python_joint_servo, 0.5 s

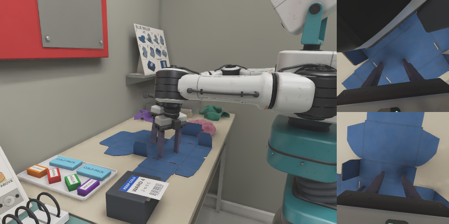R joints 86 1 -99 43 -86 73 -145, 616 -18 27, 10 9 -99, 13 -99 -8, 61. L joints 89 16 -104 81 -91 73 -137, 510 48 15, 6 -3 -100, -38 -92 0, 71. Torso joints 379. Base. Camera 74 784 429, 50 -83 -27, -85 -52 3
right.servo_j([1.499, 0.015, -1.723, 0.752, -1.506, 1.280, -2.528])
right.gripper.move(0.061)
left.servo_j([1.556, 0.286, -1.810, 1.416, -1.593, 1.278, -2.393])
left.gripper.move(0.071)
torso.move(0.379)
base.move(0.000, 0.000, 0.000)

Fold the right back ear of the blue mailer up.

right.servo_j([1.590, 0.154, -1.687, 0.866, -1.472, 1.362, -2.558])
left.servo_j([1.539, 0.285, -1.820, 1.410, -1.604, 1.260, -2.396])
left.gripper.move(0.070)
